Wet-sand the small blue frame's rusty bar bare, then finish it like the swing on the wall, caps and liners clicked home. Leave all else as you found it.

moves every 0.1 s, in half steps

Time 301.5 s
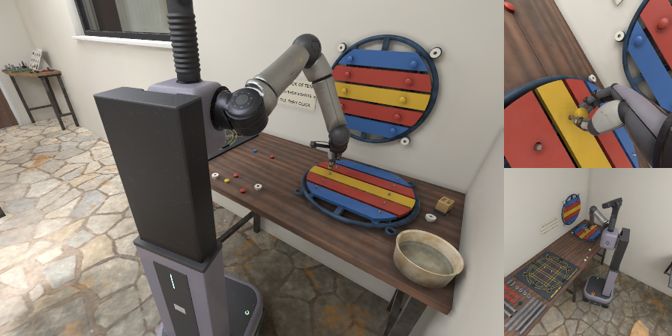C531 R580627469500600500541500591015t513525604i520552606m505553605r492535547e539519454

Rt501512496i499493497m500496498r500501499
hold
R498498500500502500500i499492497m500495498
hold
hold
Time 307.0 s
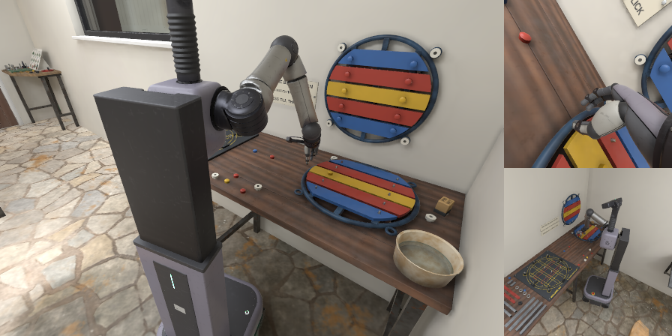C531 R561631488500600500541500591029t513518604i520560605m505560605r492534555e522521467

R374520617
R374520617e417516533
R376518616500500500500e435516523
R381518611e449518518
R397516596e454518515
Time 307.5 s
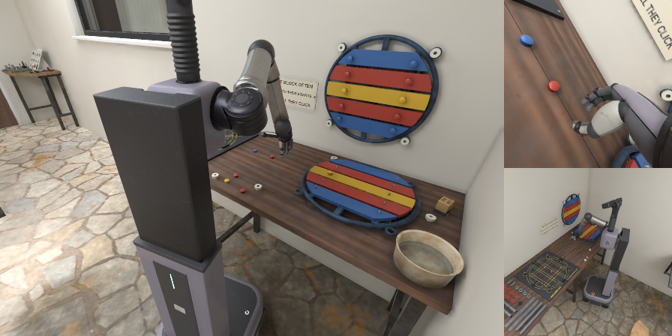C531 R535636514500600500541500591031t513518604i520561605m505561605r492534555e506524474

R418516571e466520513
R446514545e480520510
hold
R488504511
hold
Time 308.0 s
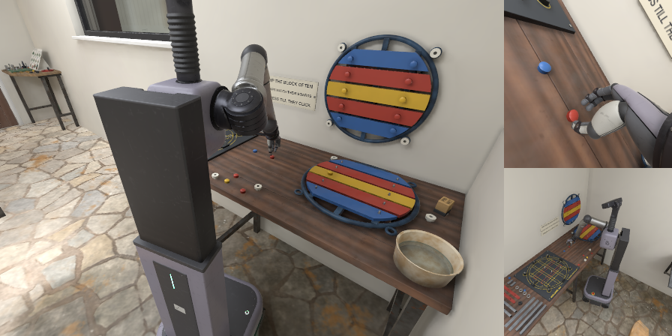C531 R525638523500600500542500591031t513518604i520561605m505561605r492534555e501527476

hold
hold
hold
R500498498
R500500498
